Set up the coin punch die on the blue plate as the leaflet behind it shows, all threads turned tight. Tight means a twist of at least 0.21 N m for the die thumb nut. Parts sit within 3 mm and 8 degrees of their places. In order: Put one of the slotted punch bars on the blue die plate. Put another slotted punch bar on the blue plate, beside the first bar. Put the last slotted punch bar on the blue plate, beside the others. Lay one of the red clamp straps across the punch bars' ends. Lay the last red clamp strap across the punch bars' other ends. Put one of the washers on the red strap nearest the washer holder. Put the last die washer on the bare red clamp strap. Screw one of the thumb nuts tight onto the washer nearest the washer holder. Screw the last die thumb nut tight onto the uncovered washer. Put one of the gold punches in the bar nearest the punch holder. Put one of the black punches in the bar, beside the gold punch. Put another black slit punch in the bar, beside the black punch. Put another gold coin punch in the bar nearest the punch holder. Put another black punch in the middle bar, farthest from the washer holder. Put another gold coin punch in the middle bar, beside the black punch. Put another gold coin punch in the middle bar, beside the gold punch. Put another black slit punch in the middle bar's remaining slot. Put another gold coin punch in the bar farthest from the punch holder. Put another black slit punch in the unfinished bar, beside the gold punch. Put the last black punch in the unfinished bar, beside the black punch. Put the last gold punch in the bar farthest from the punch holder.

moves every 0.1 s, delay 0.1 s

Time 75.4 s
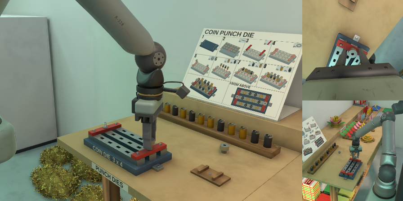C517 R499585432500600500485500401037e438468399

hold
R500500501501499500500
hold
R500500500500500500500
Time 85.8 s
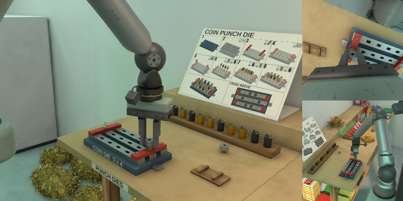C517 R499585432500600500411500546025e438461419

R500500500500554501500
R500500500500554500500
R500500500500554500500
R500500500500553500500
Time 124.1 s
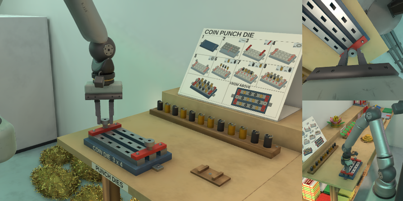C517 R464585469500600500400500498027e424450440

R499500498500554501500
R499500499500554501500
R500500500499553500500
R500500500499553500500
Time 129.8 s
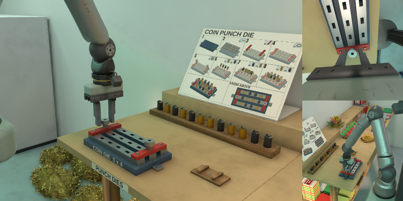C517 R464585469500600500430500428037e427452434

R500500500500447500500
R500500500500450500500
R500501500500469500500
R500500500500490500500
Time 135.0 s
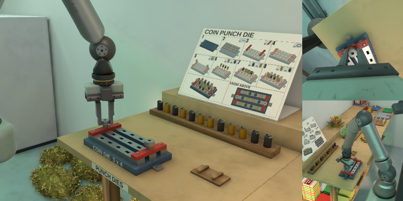C517 R464585469500600500596500528025e415451462

R499500500500524500500
R500500500500519500500
R500500500500517500500
R500500500500517500500
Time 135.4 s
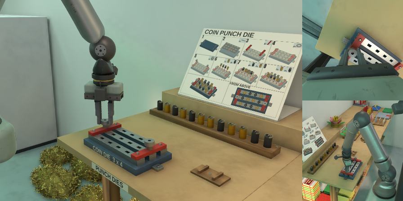C517 R464585469500600500599500484025e414451465

R500500500500517500500
R500500500500515500500
R500501500500513500500
R500501500500512500500
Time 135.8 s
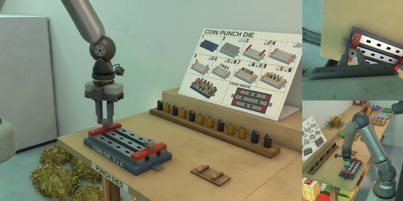C517 R464585469500600500592500460025e413452467

R500501500500512500500
R500501500500512500500
R500500500500512500500
R500500500500509500500
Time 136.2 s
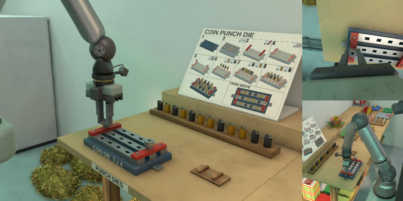C517 R464585469500600500583500444025e412452469

R500500500500506500500
R500500500500498500500
hold
hold
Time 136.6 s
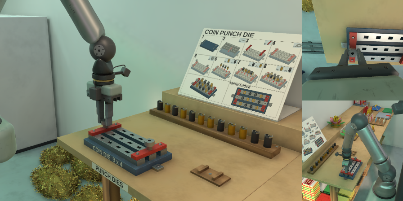C517 R464585469500600500578500437025e412453470

hold
hold
R500500500500504500500
R500500500500508500500
R500500500500510500500
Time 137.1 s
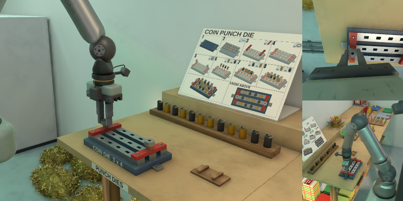C517 R464585469500600500579500438025e412453470

R500500500500510500500
R500500500500510500500
R500500500500509500500
R500500500500506500500
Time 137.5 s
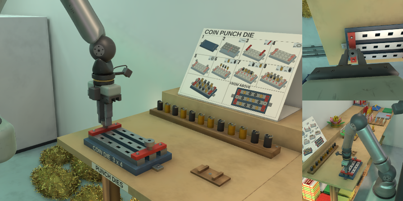C517 R464585469500600500570500428025e411453471

hold
hold
R500500500500502500511
hold
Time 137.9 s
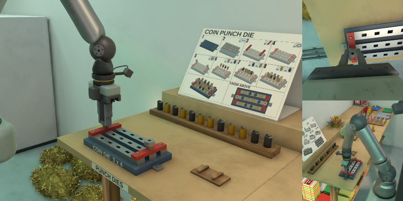C517 R464585469500600500567500426025e411453472

hold
hold
hold
hold
R500488500
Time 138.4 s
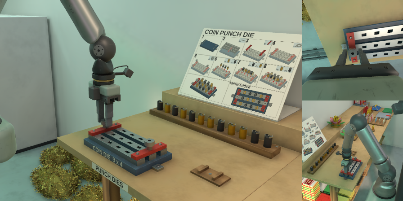C517 R464585469500600500566500425036e411453472

R502476500500499500500
R509474500500493500500
R521480500499485501500
R539489499498473501500
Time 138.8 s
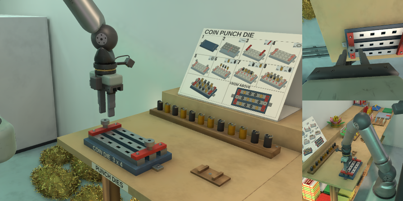C517 R465577469500600500569500428036e407450469

R554496499497463502500
R561501498497460502500
R562502498497460501500
R562503498497461500500
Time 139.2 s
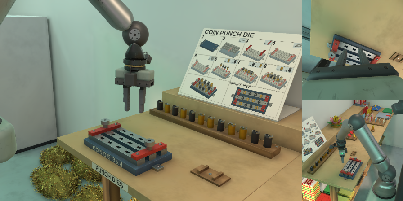C517 R487574469498600495595500470036e419456471

R563504499497461499500
R563505499497462499500
R563505501498463499500
R563506503498464498500
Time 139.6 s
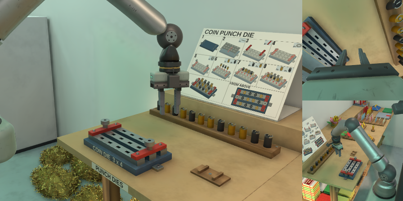C517 R514576468502600490596500528036e437468470

R563506504498465497500
R563506507498465497500
R562507508498465498500
R557508509499468497500
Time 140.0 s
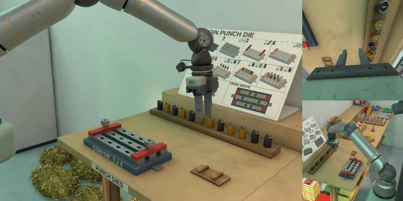C517 R545579471511599491563501578036e453485466

R550508510500473497500
R537507508500480498500
R524507506500487498500
R512503504500493498500
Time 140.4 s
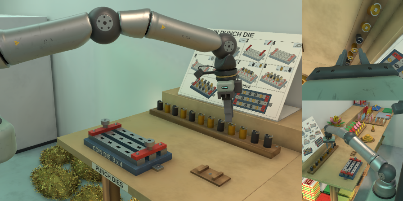C517 R563582474515599494533500594036e466509460

hold
hold
hold
R500507500500501500494
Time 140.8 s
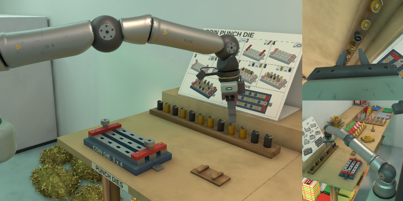C517 R566583475517598495527500596036e468515459

R501513500
R501515500
R500513500
R499511500
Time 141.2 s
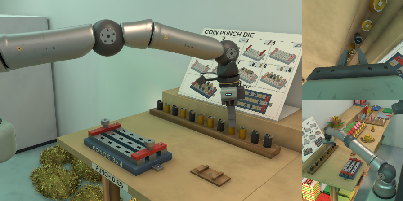C517 R566588475517598495528500596030e469518459

R500508500
hold
hold
hold
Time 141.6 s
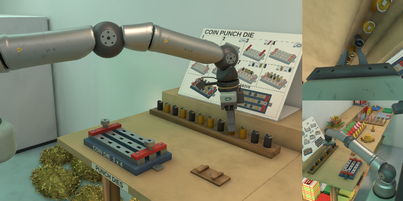C517 R566590475517598495528500596030e469519459

hold
R500500500500500500470
hold
hold
hold
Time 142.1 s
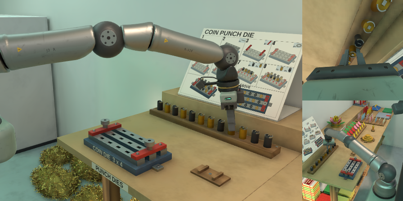C517 R566590475517598495528500596022e469519459

R500498500
R500489500
R499477499
R498470499
R496469500
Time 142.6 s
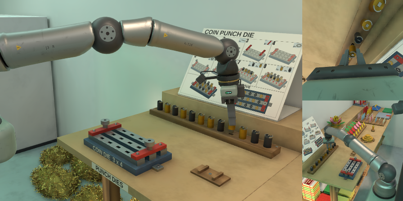C517 R566586475517598495528500596022e468516459

R486478499
R475487499
R466491498
R457493497
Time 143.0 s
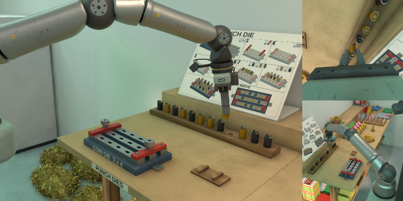C517 R558576475517598495528500596022e463500460

R450495497500500501500
R447497497
R447499496
R446499496
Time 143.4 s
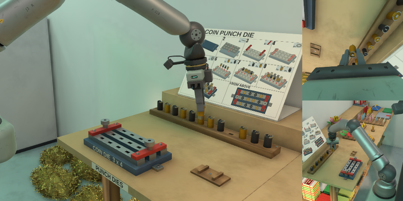C517 R537574473517598496527500596022e449477462

R446500497
R447500497
R447501497
R447502497
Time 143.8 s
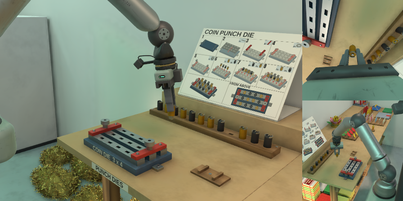C517 R513573471517598495527500596022e435462461

R448503497
R448503497
R450505497
R457508497
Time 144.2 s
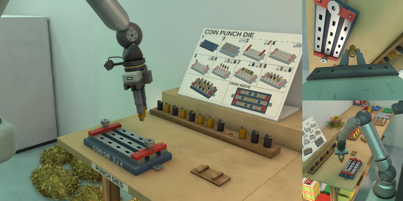C517 R493575470517598495527500596022e421453459

R468511498
R484514499
R496515500
R500509500
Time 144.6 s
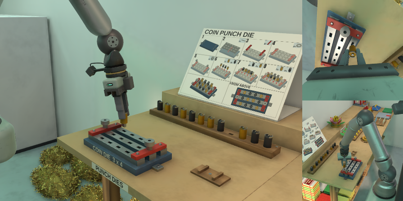C517 R479580468517598495527500596022e416450459

R500502500
hold
hold
hold
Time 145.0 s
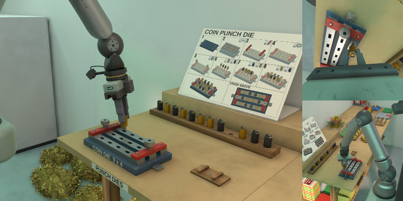C517 R479582468517599495528500596022e417451460

R500501500
R501503500
R501504500
R500504500
R499504500
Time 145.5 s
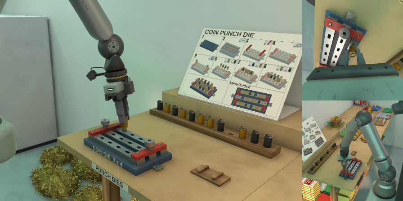C517 R479583468516599495528500596022e418452460

R500504500
R500504500
R500504500
R500505500
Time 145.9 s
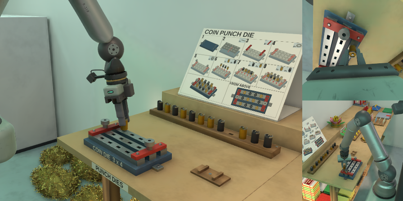C517 R479585468517599495528500596022e420452461

R500504500
hold
hold
R500501500500500500510
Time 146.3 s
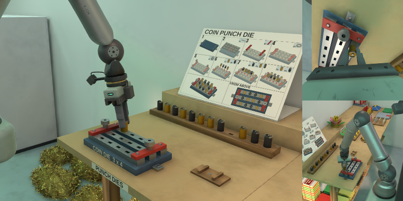C517 R479586468517599495528500596022e421453461

R500501500500500500508
hold
hold
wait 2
R500488500
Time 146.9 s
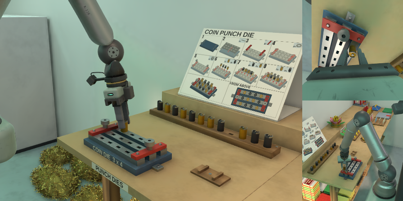C517 R479587468517599495528500596030e421453461

R500476501
R500470502
R503471506
R510480520501500502500
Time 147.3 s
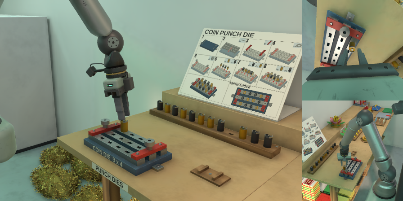C517 R479578469517598495527500596030e415449459

R517491535501500503500
R521500545501500504500
R522503548501500503500
R523505548501500503500
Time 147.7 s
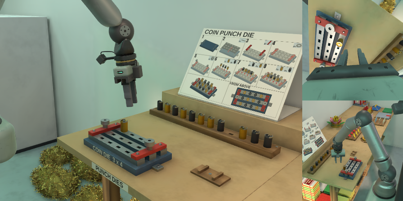C517 R485573482513599497528500596030e417452463

R523506549501500504500
R523507548501500504500
R522508548502500503500
R522509548502500503500
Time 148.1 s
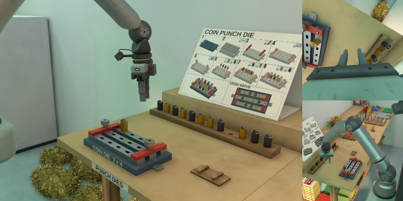C517 R495575504507600497528501596030e426462474

R523510547502500503500
R521511545501500503500
R519510540501500502500
R514509530501500501500
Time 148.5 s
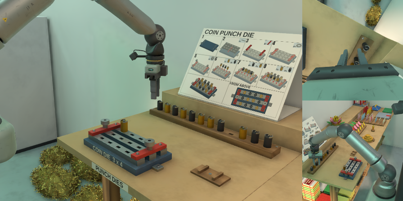C517 R504579525502600499528501596030e435477484

R509508519501500501500
R504505509
R502502502
hold
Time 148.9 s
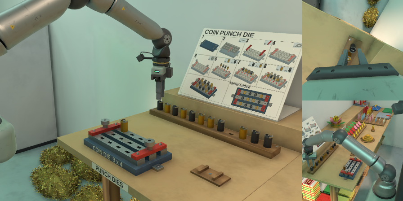C517 R508583534500600500528500596030e440487489

hold
R500506500
R500511499
R500515499
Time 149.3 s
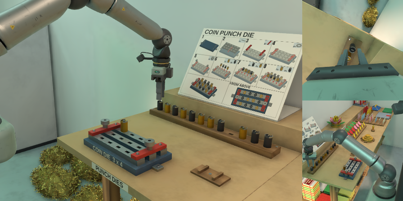C517 R509584534500600500528500596030e440487489

R500513500
R500510501
R500507500
hold
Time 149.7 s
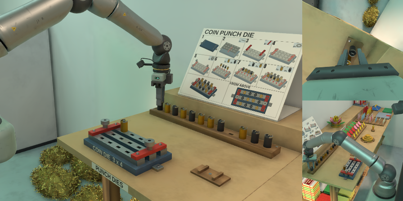C517 R509589534500600500528500596030e441490490

hold
R500500500
hold
R500500500500499500470
hold
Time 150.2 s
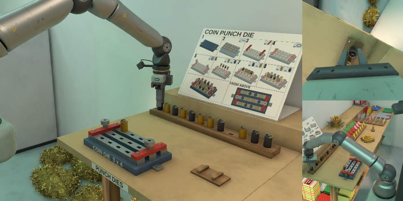C517 R509590534500600500528500596030e441490490

hold
hold
R500498500
R500488500
R500477500
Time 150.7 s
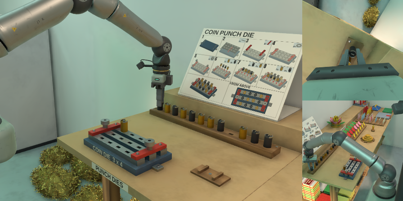C517 R509590534500600500527500596022e441490490

R499472498
R498471494
R493477480
R489485465
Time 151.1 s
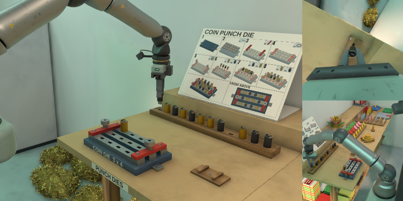C517 R508579533500600500527500596022e439484488

R486492455
R484495452
R483496451
R483497451
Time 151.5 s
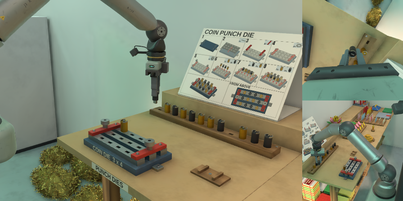C517 R503575515500600500527500596022e433470478

R484499451500501500500
R484500451
R483500451
R483501451
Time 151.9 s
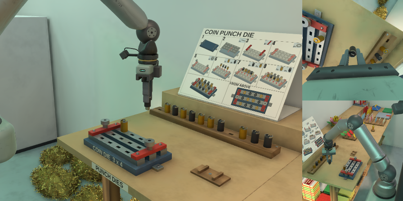C517 R496574493501600501528499596022e428460467

R484503451
R484504453
R486507458
R488509465
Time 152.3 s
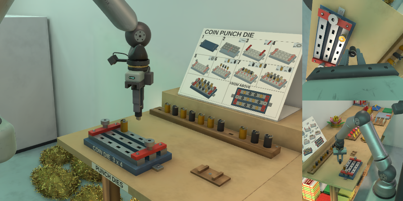C517 R489575471500600501528499596022e425454457

R493513479
R498514492
R500510499
hold
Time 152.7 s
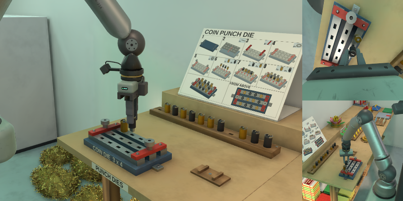C517 R486581461500600501528499596022e426454453

hold
hold
hold
R500501500
R500502501
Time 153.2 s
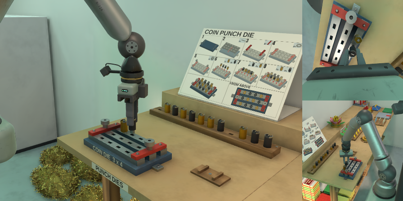C517 R486582461500600500528500596022e427454454

R500503501
R500504500
R500504500
R500504500
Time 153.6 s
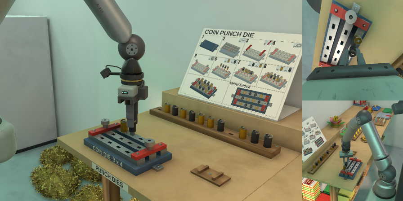C517 R486583461500600500528500596022e428455454

R500504500
R500505500
R500505500
R500504500
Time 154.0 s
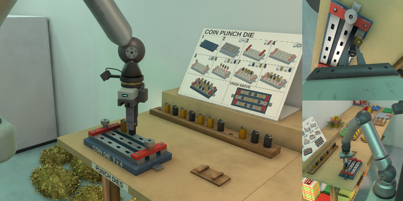C517 R486585461500600500528500596022e429456454

R500502500
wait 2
R500500500500500500510
R500500500500500500508
hold
